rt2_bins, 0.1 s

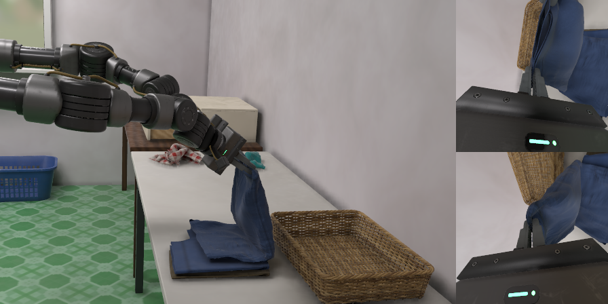R 850 -85 295, 79 28 -55, -57 0 -82, 5. L 847 43 296, 79 -27 -54, -56 0 -83, 5. Base. Camera 508 -1363 666, 21 95 -24, 98 -20 6

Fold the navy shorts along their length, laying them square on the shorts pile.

0 128 128 128 128 128 128 245 128 128 128 128 128 128 244 128 128 128
